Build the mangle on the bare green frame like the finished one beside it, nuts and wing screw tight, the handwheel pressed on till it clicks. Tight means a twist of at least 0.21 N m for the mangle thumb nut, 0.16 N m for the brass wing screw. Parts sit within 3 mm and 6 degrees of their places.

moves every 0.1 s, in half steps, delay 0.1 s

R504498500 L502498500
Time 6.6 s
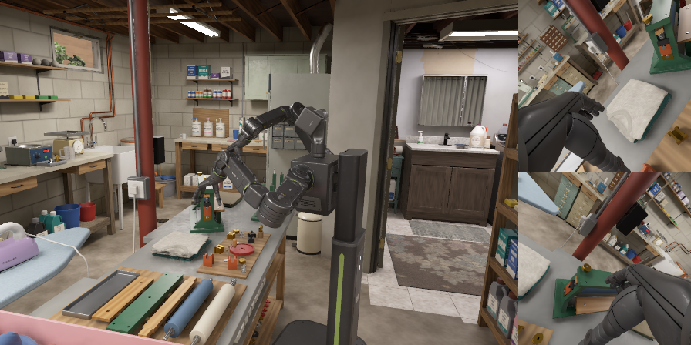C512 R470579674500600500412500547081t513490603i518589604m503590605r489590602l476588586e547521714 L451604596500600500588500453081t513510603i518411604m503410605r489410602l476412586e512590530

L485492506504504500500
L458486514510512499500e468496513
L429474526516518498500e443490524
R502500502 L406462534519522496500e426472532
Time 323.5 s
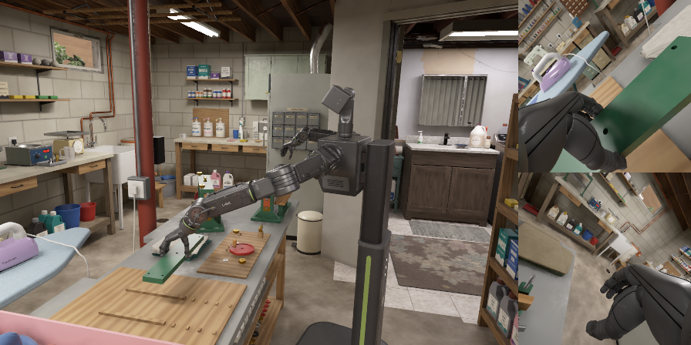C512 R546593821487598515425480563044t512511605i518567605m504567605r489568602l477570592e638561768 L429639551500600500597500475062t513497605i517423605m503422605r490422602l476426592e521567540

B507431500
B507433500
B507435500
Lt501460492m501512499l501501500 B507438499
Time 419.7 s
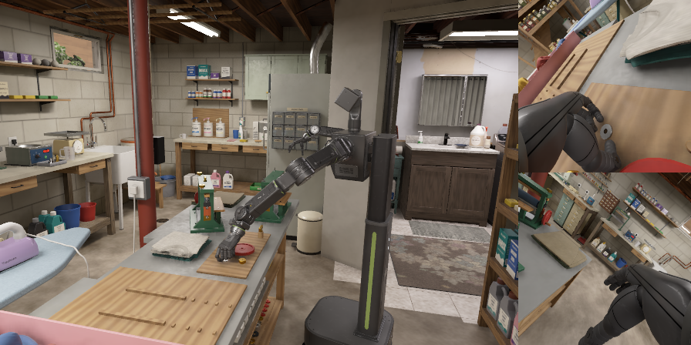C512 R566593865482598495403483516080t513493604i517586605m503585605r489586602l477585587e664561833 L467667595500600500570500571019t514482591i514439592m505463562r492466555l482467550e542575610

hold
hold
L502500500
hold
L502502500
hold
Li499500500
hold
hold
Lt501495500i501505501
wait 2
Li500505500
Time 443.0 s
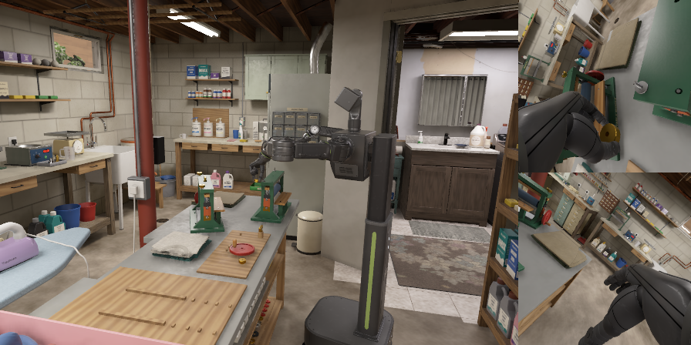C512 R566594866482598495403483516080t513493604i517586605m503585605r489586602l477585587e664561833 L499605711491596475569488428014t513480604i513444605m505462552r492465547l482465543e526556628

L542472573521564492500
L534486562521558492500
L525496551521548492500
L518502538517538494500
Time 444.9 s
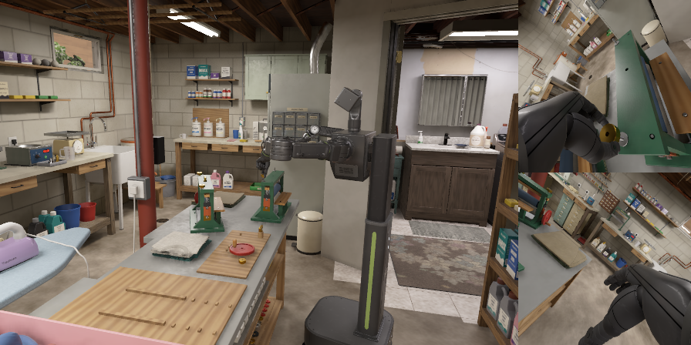C512 R566593866482598495403483516080t513493604i517586605m503585605r489586602l477585587e664561833 L508604728490599496527499404014t513480604i513444605m505462552r492465547l482465543e524556632

hold
hold
hold
hold
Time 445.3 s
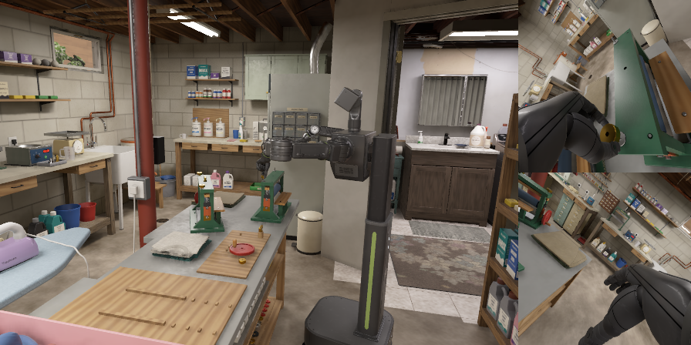C512 R566593866482598495403483516080t513493604i517586605m503585605r489586602l477585587e664561833 L508605728490599496527499404014t513480604i513445605m505462552r492465547l482465543e524557632

L500504496
L500510496
L500514498
L502514498
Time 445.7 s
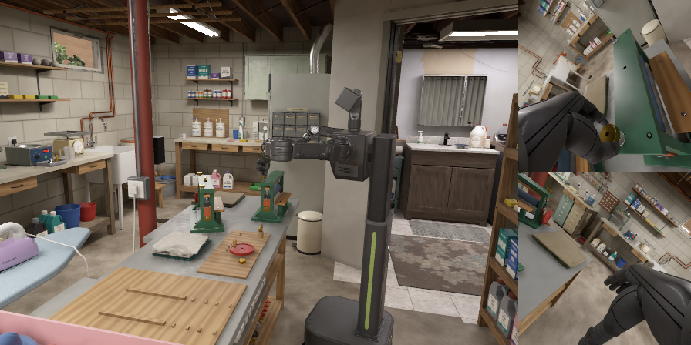C512 R566593866482598495403483516080t513493604i517586605m503585605r489586602l477585587e664561833 L508606727490599496527499404014t513480604i513444605m505462552r492465547l482465543e524557632

hold
hold
hold
L500502496500500498500t501490498i501508498
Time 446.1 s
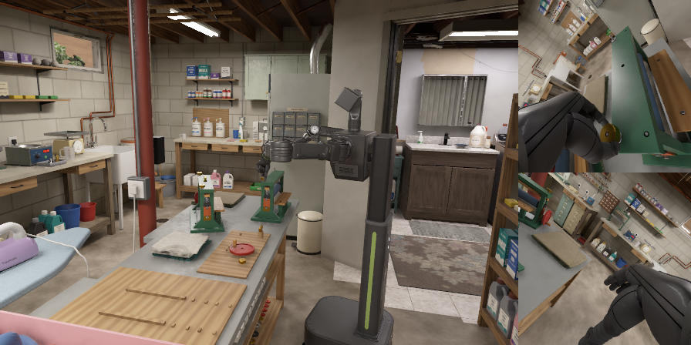C512 R566593866482598495403483516080t513493604i517586605m503585605r489586602l477585587e664561833 L508608727490599496527499404014t513480604i513444605m505462552r492465547l482465543e524558632

L501500494500500496500t500497499i500503499
L501500492502500496500t500501500i500499500
L501500490502500496500t500502500i500499500
L503500488502500496500t500503500i500499500
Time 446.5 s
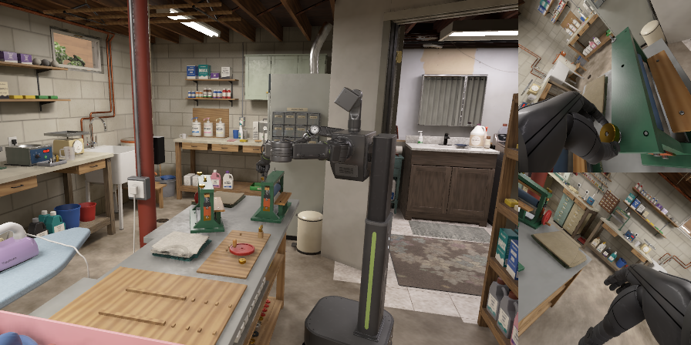C512 R566594866482598495403483516080t513493604i517586605m503585605r489586602l477585587e664561833 L508608727491600497527499404016t513481604i513442605m505462552r492465547l482465543e524558631

L503500488503500494500t500503500i500499500
L503498488t500506500i500495500m500500502r500500501l500500501
L501498488500500496500t500510500i501489499m500501505r500501503l501502502
L501498488500500496500t500515500i501483499r500502506l500502504
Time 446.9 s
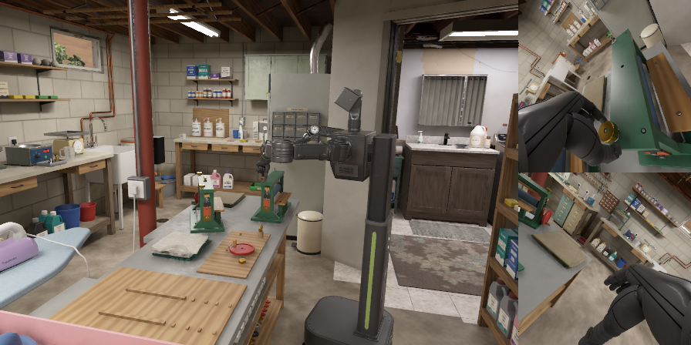C512 R566593866482598495403483516080t513493604i517586605m503585605r489586602l477585587e664561833 L509608726494600498527500404023t513485604i513436605m505462553r492465547l482465543e525558630

L501498490502500496500t500511500i501485499m500500505l500501503
L501498492503500494500i500494500m500500505l500500502
L503498492r500500502l500500501
L503498490500500496500i499502501m500500503r500500502l500500501
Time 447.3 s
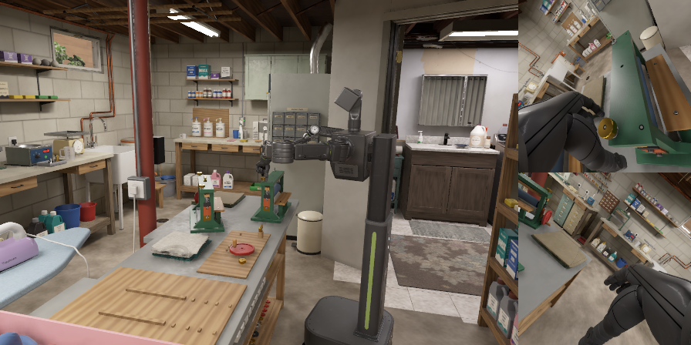C512 R566593866482598495403483516080t513493604i517586605m503585605r489586602l477585587e664561833 L509607724497600499527500404043t513497604i513422605m505463560r492467553l482467547e526558628

L503498490502500496500l500500501
L503498490502500496500r500500502l501500503
L505498489502500496500
L520498482500500496500
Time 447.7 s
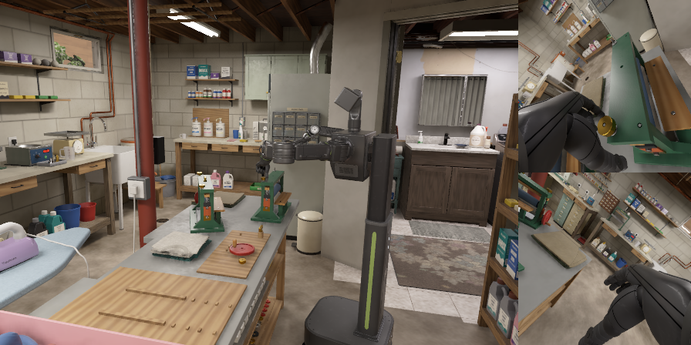C512 R566593866482598495403483516080t513493604i517586605m503585605r489586602l477585587e664561833 L509607723499600500527500404042t513498604i513423606m505463562r492467555l482467549e526559627

L537500474
L538500468
L528500463i501505500
L504500460i501507501
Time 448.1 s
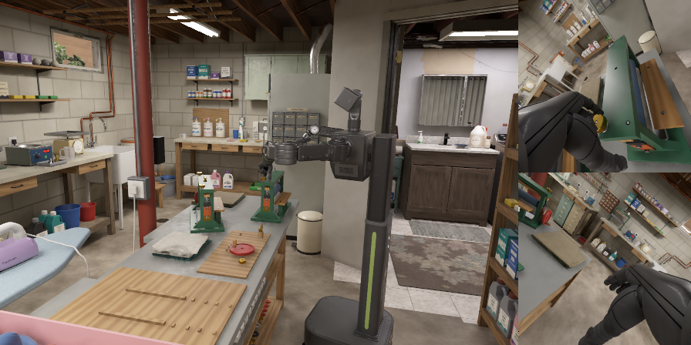C512 R566594866482598495403483517080t513493604i517586605m503585605r489586602l477585587e664561833 L513607720500600500527500404045t513498604i513417605m505463562r492467556l482467550e529559624

L480500462i500509501
L461500472i498509501
L447500486i497508500
L449502503i494506500
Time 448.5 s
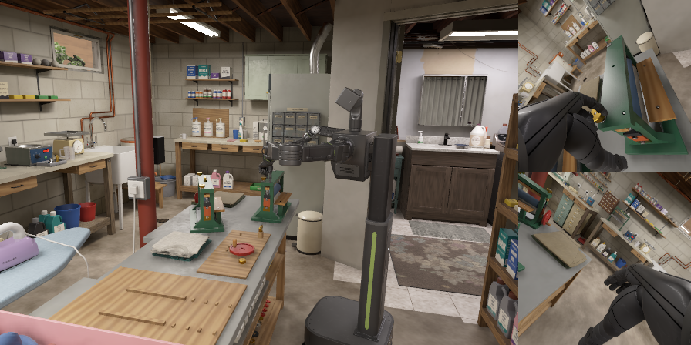C512 R567593866481598495403482516080t513493604i517586605m503585605r489586602l477585587e664561833 L512607715500600500525500403040t513498604i518428606m505463562r492467556l482467550e532560619

L466502520i496497499
L495502532i496493499
L523500533i496491499
L544500525i497488500
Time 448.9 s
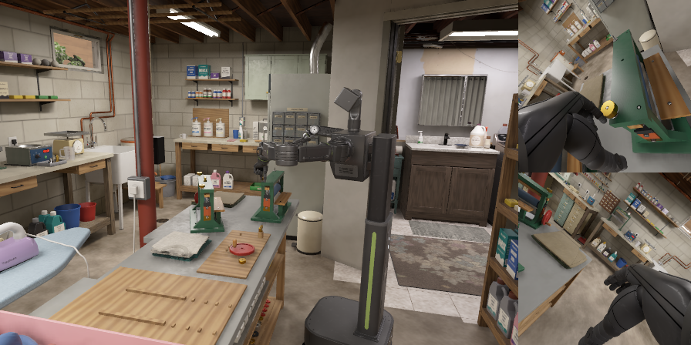C512 R565593865482598495403483516080t513493604i517586605m503585605r489586602l477585587e663562833 L507608717501600500527500404037t513498604i511434605m505463562r492467556l482467550e530560622

L557498514i499486500
L560498502i500486499
L557498492i502493499
L527496475i504509503
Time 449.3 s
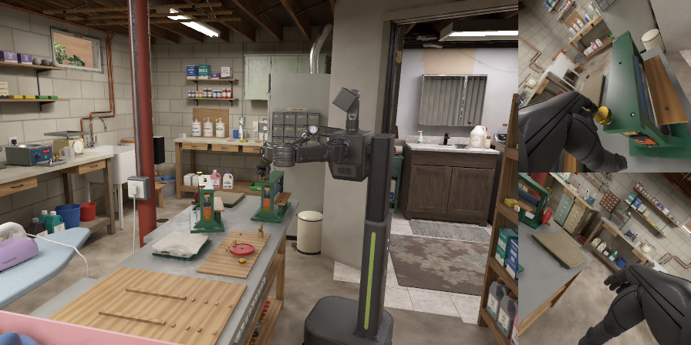C512 R565594865482598495403483517080t513493604i517586605m503585605r489586602l477585587e664561833 L511608719500600500529500404049t513498604i509409601m505463562r492467556l482467550e529560623

L490498463i504513504
L457504469i502514503
L443506484i499515502
L447506504i495514501e488492517
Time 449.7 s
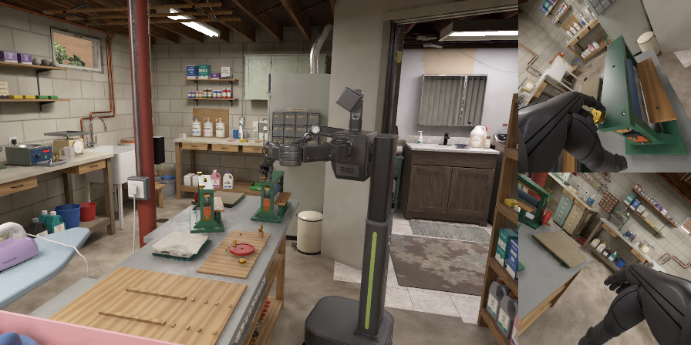C512 R567593866481598495403482516080t513493604i517586605m503585605r489586602l477585587e664561833 L513607716500600500525500403046t513498604i522416605m505463562r492467556l482467550e532560619

L460506518i489514501
L477506524i485512501
L495508524i483509500
L510508515i483505499
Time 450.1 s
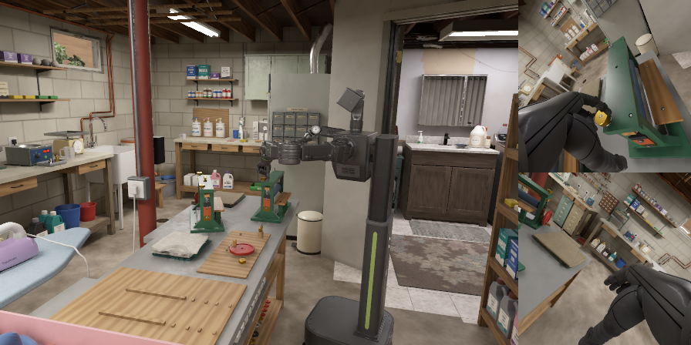C512 R568593866481598495403482516080t513493604i517586605m503585605r489586602l477585587e663562833 L511607719501600501523501403039t513498604i525429606m505463562r492467556l482467550e530559622

L522508504i483501499
L519508488i486499499
L511506473i489497499
L492506465i490497498
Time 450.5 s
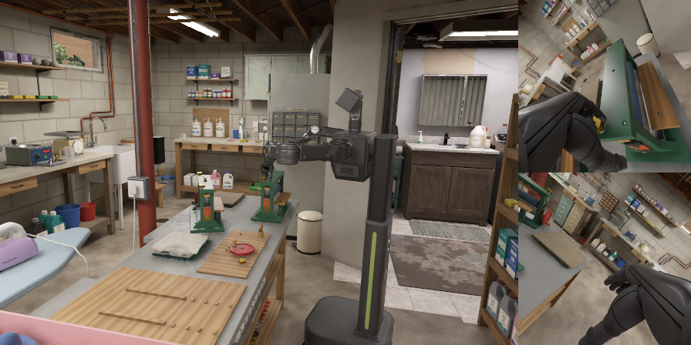C512 R566594866481598495403482516080t513493604i517586605m503585605r489586602l477585587e663562833 L515607720500600501525501403039t513498604i511429606m505463562r492467556l482467550e529559623

L472504463i492499498
L453502471i492500498
L443502486i493496498
L455502507i493493498
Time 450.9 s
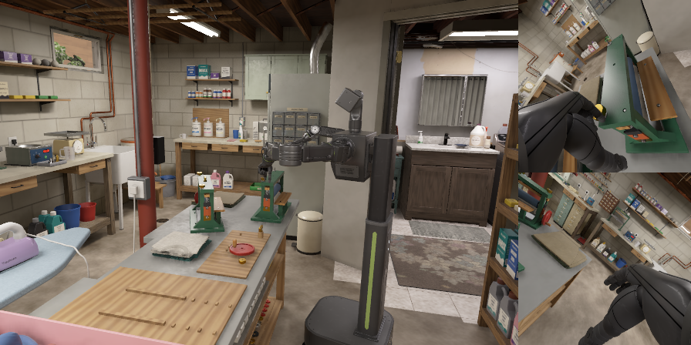C512 R566593865481598495403482516080t513493604i517586605m503585605r489586602l477585587e663562833 L512608715500600500525500403039t513498604i510430605m505463562r492467556l482467550e532560619

L475500525i493492498
L503498532i497495499
L527498531i499497500
L544498519
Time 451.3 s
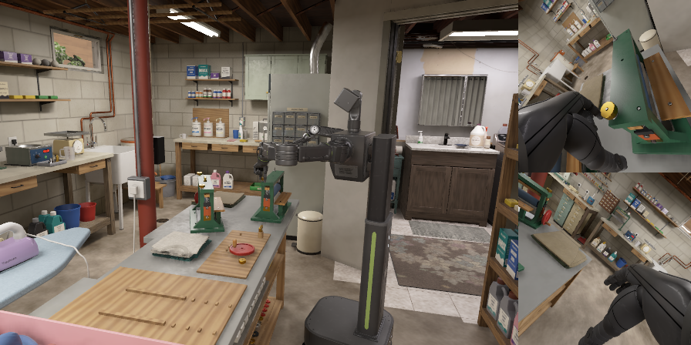C512 R566594866482598495403483517080t513493604i517586605m503585605r489586602l477585587e663562833 L507608718500600500527500404043t513498604i510422605m505463562r492467556l482467550e529560622

L553500508i500501500
L547498489i501506501
L531498473i502511502
L504500464i503513502
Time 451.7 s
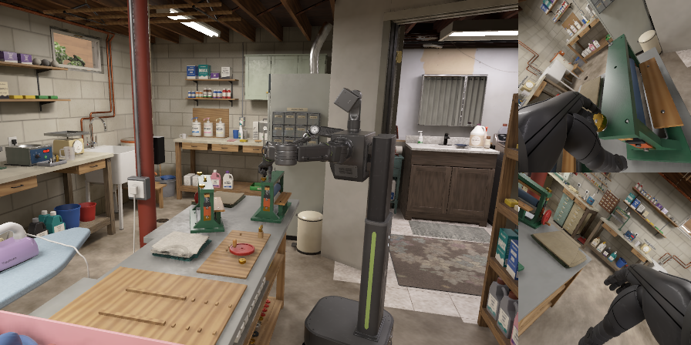C512 R566594866482598495403483517080t513493604i517586605m503585605r489586602l477585587e664562833 L513608720500600500527500404047t513498604i509414603m505463562r492467556l482467550e529560623

L478500461i502514502
L459502471i500514502
L448502482i497513501e500494500
L453504491i493508500
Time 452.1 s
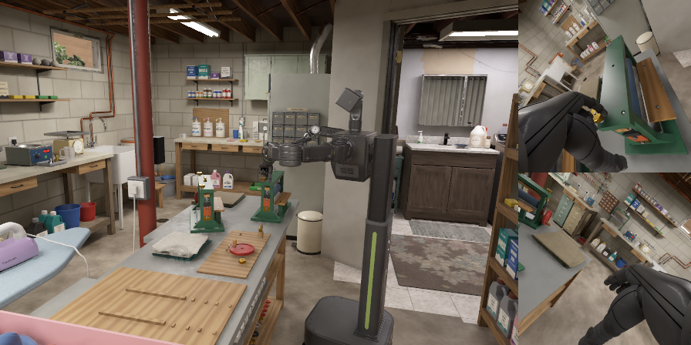C512 R567593866481598495403482516080t513493604i517586605m503585605r489586602l477585587e664562833 L512608715500600500525500403039t513498604i518429606m505463562r492467556l482467550e532560620

Li496499500
Li498494500
L502496498i500493500
Li501493499
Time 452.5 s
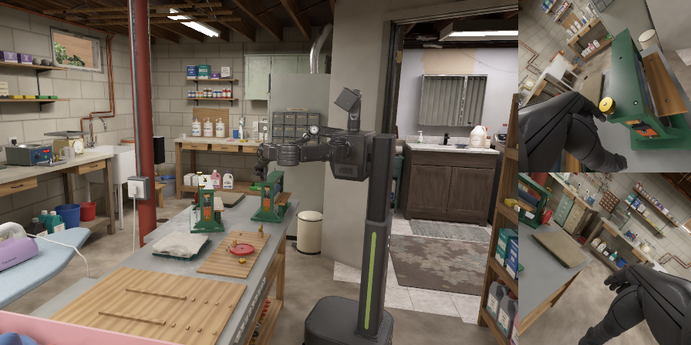C512 R565594866482598495403483516080t513493604i517586605m503585605r489586602l477585587e663562833 L507608715501600500526500404039t513498604i512429606m505463562r492467556l482467550e531559620

hold
L499500506i501495499
L496500518i501495500
L501500532i501494500
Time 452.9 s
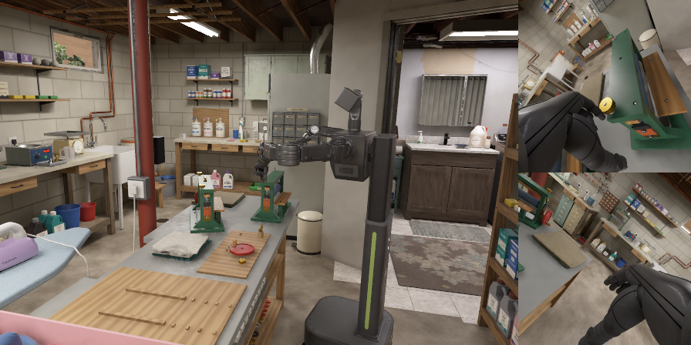C512 R566593865482598495403483516080t513493604i517586605m503585605r489586602l477585587e664562833 L507608715500600500527500404040t513498604i512427605m505463562r492467556l482467550e531559620

L515500548
L523500547i502494499
L522498535i503495499
Li503499500
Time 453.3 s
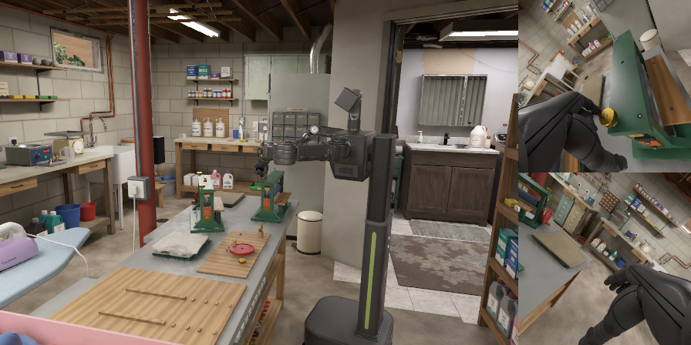C512 R566594866482598495403483516080t513493604i517586605m503585605r489586602l477585587e664562833 L508608721500600500527500404044t513498604i512420605m505463562r492467556l482467550e528559625

Li500502500
Li499503501
hold
L500500498i499502500
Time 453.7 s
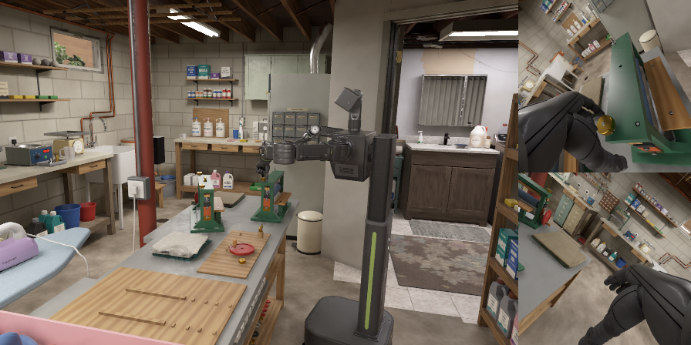C512 R566593866482598495403483516080t513493604i517586605m503585605r489586602l477585587e664562833 L509608723500600500527500404043t513498604i513422605m505463562r492467556l482467550e527559627

Li500501500
L513500491
L532500481
L539500472
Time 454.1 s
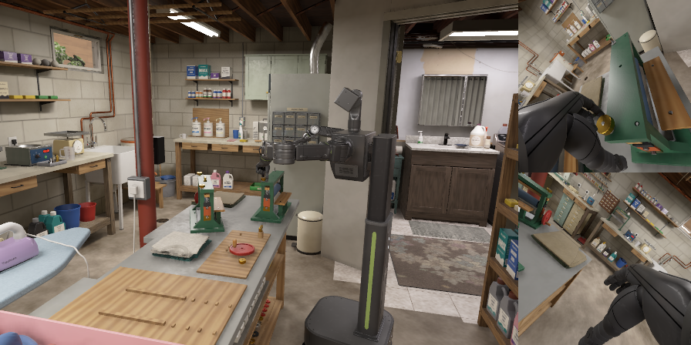C512 R566593866482598495403483516080t513493604i517586605m503585605r489586602l477585587e664562833 L510608723500600500527500404043t513498604i513422605m505463562r492467556l482467550e527559626

L536500466
L516498462i501506501
L492498461i500508501
L469500467i499509501
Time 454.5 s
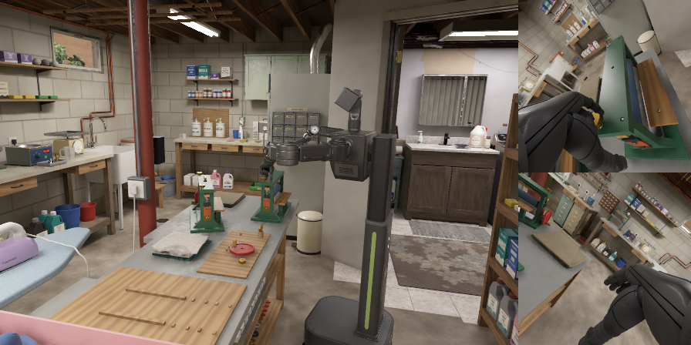C512 R566593866482598495403483517080t513493604i517586605m503585605r489586602l477585587e664562833 L514608718500600500526500404045t513498604i515418605m505463562r492467556l482467550e530560622

L452500479i498509501
L446502494i494508500
L453504511i491504500
L476504532i494495499
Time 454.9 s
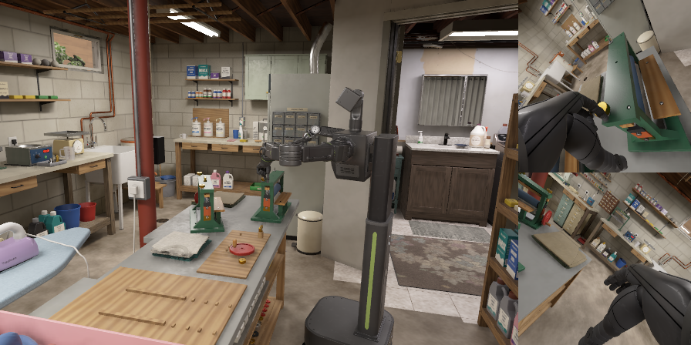C512 R567593865481598495403482516080t513493604i517586605m503585605r489586602l477585587e663562833 L509608715500600500526500403037t513498604i515433606m505463562r492467556l482467550e531560620

L505502547i496492499e474490537
L521498547i498490499
L525498533i499489499
Li500494500
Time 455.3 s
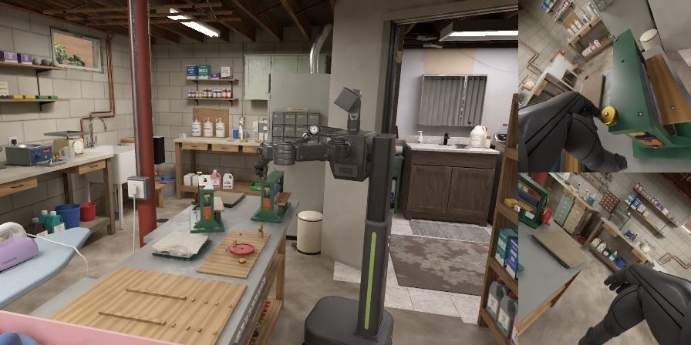C512 R565593865482598495403483516080t513493604i517586605m503585605r489586602l477585587e663562833 L507609721501600500527500404042t513498604i510424605m505463562r492467556l482467550e528559625

Li501497500
Li502501500
Li502503500
hold
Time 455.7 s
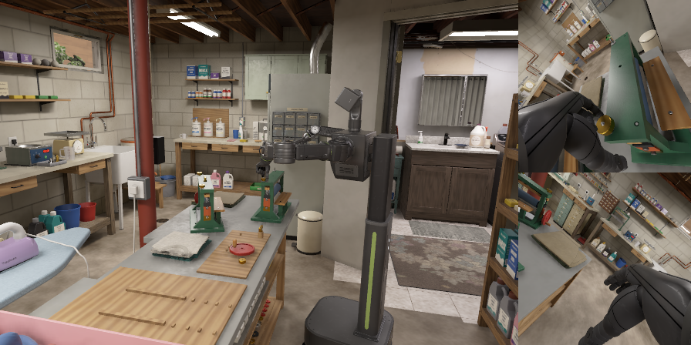C512 R566593866481598495403482517080t513493604i517586605m503585605r489586602l477585587e664561833 L509608723500600500527500404043t513498604i511422605m505463562r492467556l482467550e527559626

hold
L504498498
L509498495
L511498491
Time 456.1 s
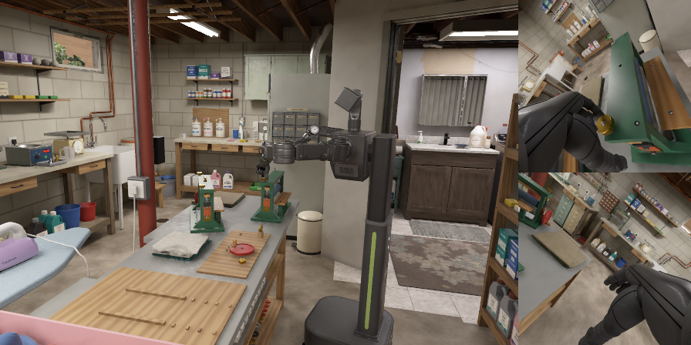C512 R566593866482598495403483516080t513493604i517586605m503585605r489586602l477585587e664561833 L509608723500600500527500404042t513498604i512423605m505463562r492467556l482467550e527559626

L513498489
L513498489i501501501
L515498490i501503501
L515498490
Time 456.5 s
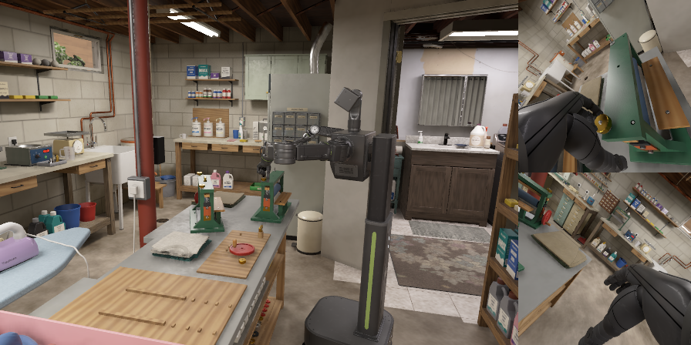C512 R566594866482598495403483516080t513493604i517586605m503585605r489586602l477585587e664561833 L511608722500600500527500404045t513498604i512419604m505463562r492467556l482467550e527559625

L517500488i502507501
L515500488i501508501
L516500486i501509501
L514500485i500509501
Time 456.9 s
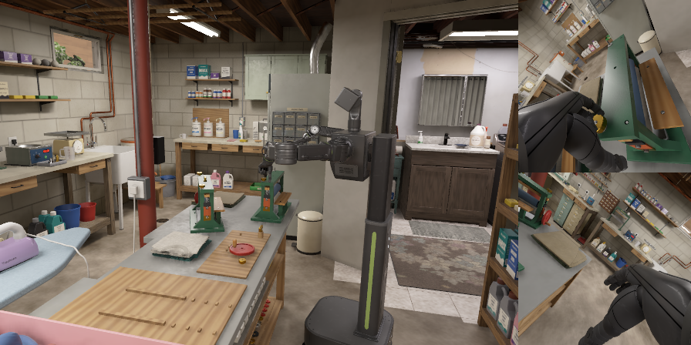C512 R566594866482598495403483517080t513493604i517586605m503585605r489586602l477585587e664561833 L513608721500600500527500404044t513498604i513419605m505463562r492467556l482467550e528559624

L510500485i500509501
L504500482i499508501
L502498482
L500498484
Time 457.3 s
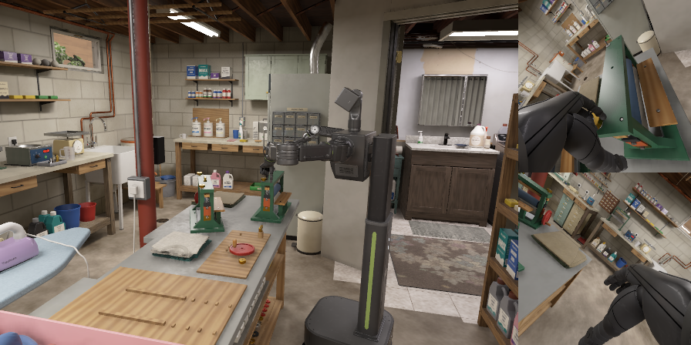C512 R566593866482598495403483516080t513493604i517586605m503585605r489586602l477585587e664561833 L515608718500600500527500404040t513498604i514428606m505463562r492467556l482467550e530559622

L496498485i499499500
L494500485i499498500
L490500485i499497500
L487500487i498496499
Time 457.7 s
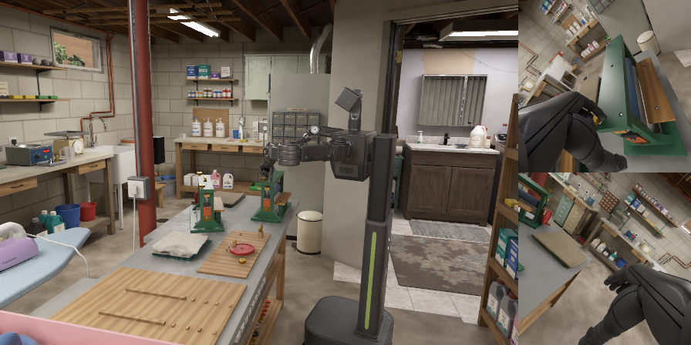C512 R566593866482598495403483516080t513493604i517586605m503585605r489586602l477585587e664561833 L514608717500600500526500404040t513498604i514428606m505463562r492467556l482467550e531559620

L485500488i498496499
L483500492i498495499
L483500494i497494499
L483498494i497492499
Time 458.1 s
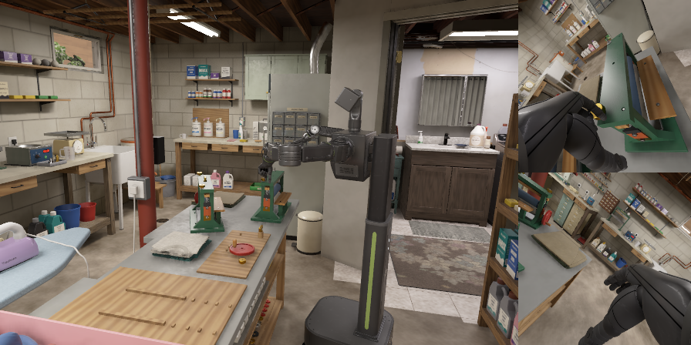C512 R566593865482598495403483516080t513493604i517586605m503585605r489586602l477585587e663561833 L512608715500600500526500403039t513498604i514429606m505463562r492467556l482467550e532560619

L484498496i497491499
L484498500i498490499
L484500502i498490498
L485500504i499489498
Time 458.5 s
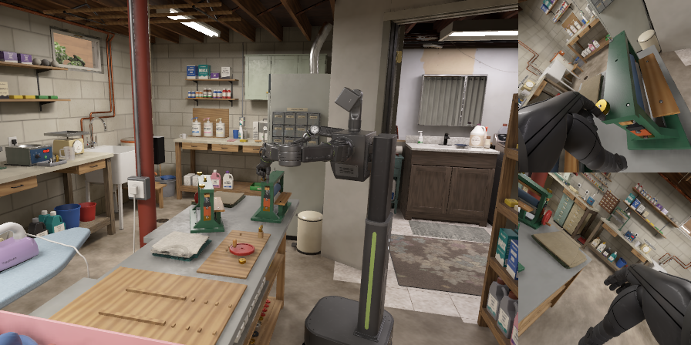C512 R566593865482598495403483516080t513493604i517586605m503585605r489586602l477585587e663561833 L510608714500600500526500404040t513498604i512428606m505463562r492467556l482467550e532560619

L487500507
L489498511i500490498
L493498513
L495498513i502493499
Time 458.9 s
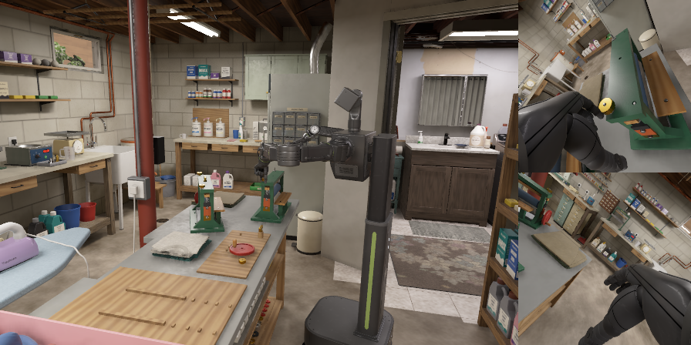C512 R566593865482598495403483516080t513493604i517586605m503585605r489586602l477585587e664561833 L507608715500600500527500404042t513498604i510423605m505463562r492467556l482467550e531560620

L498500514
L502500514
L506500515i502498500
L509498513i502502501
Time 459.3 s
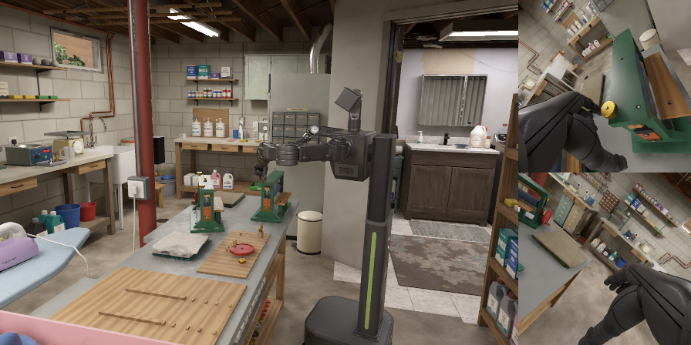C512 R566593866482598495403483517080t513493604i517586605m503585605r489586602l477585587e664561833 L506608717500600500527500404046t513498604i512416604m505463562r492467556l482467550e530560622

L511498511i502504501
L513498509i502504501
L515500508i502505501
L519500506i502505501
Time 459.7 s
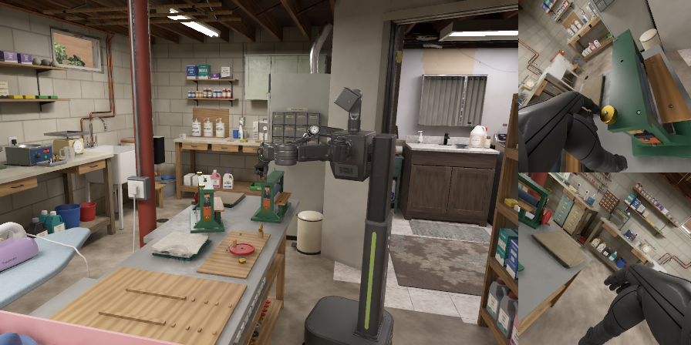C512 R566593866482598495403483516080t513493604i517586605m503585605r489586602l477585587e664561833 L507608719500600500527500404045t513498604i512418604m505463562r492467556l482467550e528559624

L519500506i503506501
L522498502i503508501
L522498500i503509502
L520498498i503510502
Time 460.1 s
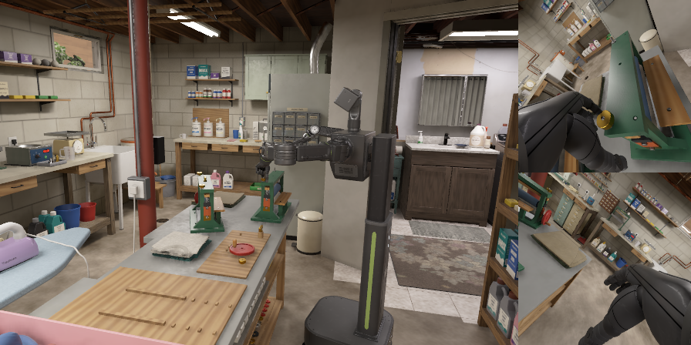C512 R566594866482598495403483517080t513493604i517586605m503585605r489586602l477585587e664561833 L510608721500600500527500404045t513498604i512417604m505463562r492467556l482467550e528559624

L521500496i503512502
L519500492i503513502
L519500490i502514502
L515500488i500513501
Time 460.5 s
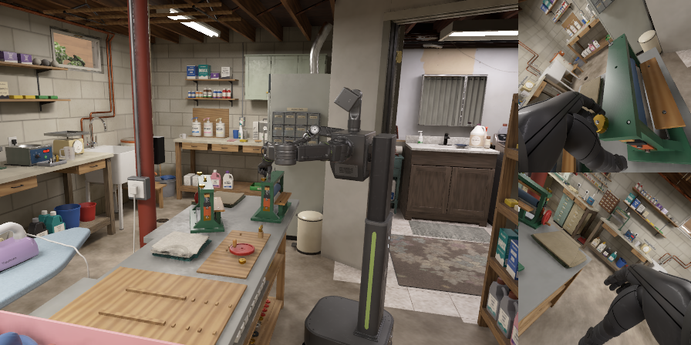C512 R566594866482598495403483517080t513493604i517586605m503585605r489586602l477585587e664561833 L513608721500600500527500404043t513498604i515422606m505463562r492467556l482467550e528560624

L511500487
L508500485i498508500
L506500485i499501500
L504500484i498495499
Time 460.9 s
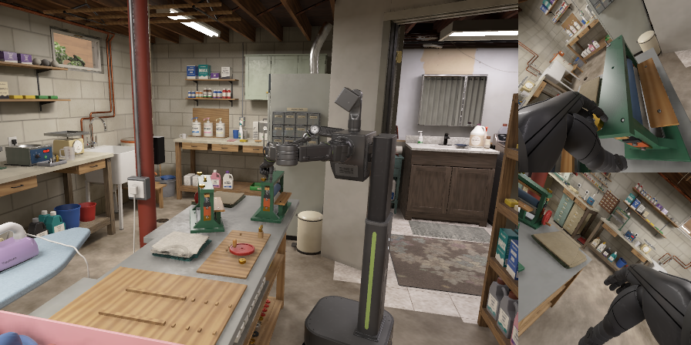C512 R566593865482598495403483516080t513493604i517586605m503585605r489586602l477585587e664561833 L514608719500600500527500404038t513498604i514432606m505463562r492467556l482467550e529560623

L502500484i498493499
L498498484i498492499
L494498485i498493499
L490498485i498494499
